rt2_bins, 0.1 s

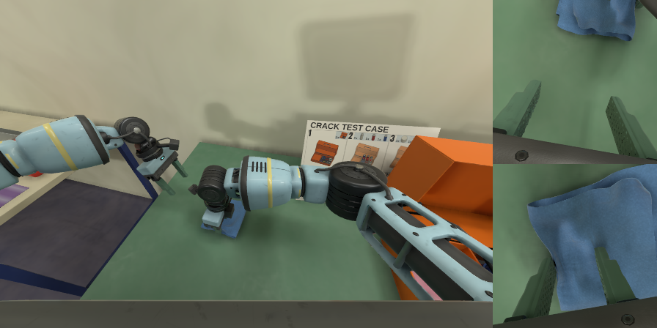R 408 85 23, 0 2 -100, 97 -25 0, 42. L 506 234 115, -10 -35 -93, -97 26 1, 70. Base. Head 0 44. Camera 148 0 550, 72 0 -70, 0 -100 0

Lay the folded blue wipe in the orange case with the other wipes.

0 128 129 126 128 128 128 158 128 128 128 128 128 128 94 128 128 128 128 128
